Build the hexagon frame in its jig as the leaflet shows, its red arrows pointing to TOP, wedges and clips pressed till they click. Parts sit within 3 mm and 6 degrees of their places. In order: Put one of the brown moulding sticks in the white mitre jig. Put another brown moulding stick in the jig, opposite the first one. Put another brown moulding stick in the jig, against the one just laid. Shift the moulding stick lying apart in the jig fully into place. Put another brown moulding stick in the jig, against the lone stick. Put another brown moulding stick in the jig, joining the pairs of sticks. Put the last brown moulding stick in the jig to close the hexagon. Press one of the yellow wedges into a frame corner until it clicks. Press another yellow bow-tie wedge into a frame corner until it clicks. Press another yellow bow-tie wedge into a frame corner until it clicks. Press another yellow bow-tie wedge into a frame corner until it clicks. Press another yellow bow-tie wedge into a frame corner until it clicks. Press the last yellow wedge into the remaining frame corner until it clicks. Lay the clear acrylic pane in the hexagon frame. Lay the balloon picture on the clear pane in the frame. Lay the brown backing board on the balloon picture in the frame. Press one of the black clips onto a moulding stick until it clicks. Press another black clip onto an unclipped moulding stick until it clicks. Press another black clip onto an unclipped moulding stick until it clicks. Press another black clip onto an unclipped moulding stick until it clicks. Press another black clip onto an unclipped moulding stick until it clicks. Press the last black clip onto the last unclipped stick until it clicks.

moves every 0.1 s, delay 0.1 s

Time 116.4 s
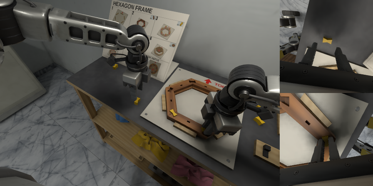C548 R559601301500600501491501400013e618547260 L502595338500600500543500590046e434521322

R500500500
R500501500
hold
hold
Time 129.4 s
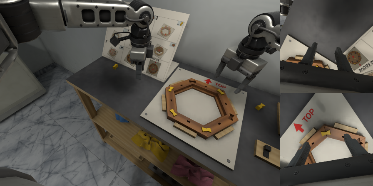C548 R589588343499600500542500409086e609538273 L505585355500600500518500598046e441520323

R538506492
R545509490500499499500
R546510489
R545510490500498499500
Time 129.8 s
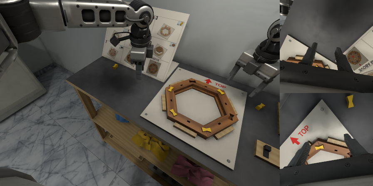C548 R604591339499600500543500410086e614538268 L505585355500600500518500598046e441520323

R541509491
R531507494
R519504496
R508501498
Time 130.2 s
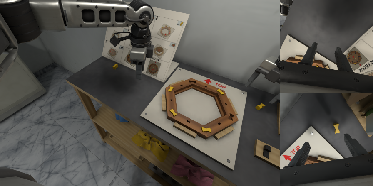C548 R622595335500600500545500411086e617539263 L504585355500600500518500598046e441520323

hold
R500500500500499500500
hold
hold
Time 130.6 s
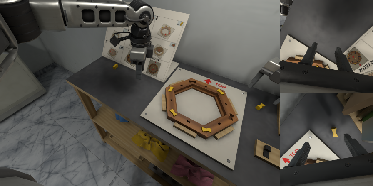C548 R624595335500600500545500411086e617539263 L504585355500600500518500598046e441520323

R500514500500501500500
R500526501
R500525501
R500516500
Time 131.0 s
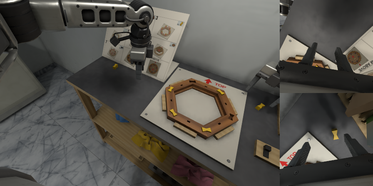C548 R624601335500600500545500411086e616541263 L505585355500600500518500598046e441520323

R500510499
R500507500
hold
hold
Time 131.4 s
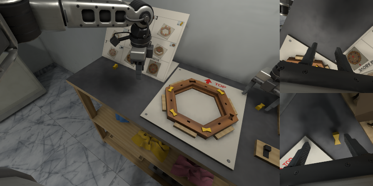C548 R624606335500600500545500411086e616543264 L505585355500600500518500598046e441520323

R499500500500500500460
R500500500500500500460
R500500500500500500460
R500500500500500500460
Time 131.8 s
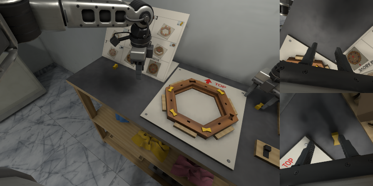C548 R624606335500600500545500411047e616543264 L505585355500600500518500598046e441520323

R500500500500500500462
hold
R500499500
R500496500
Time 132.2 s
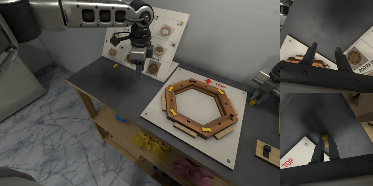C548 R624606335500600500545500411013e616543264 L505585355500600500518500598046e441520323

R500490500
R498482499500499500500
R494475497500497500500
R485475491500493500500
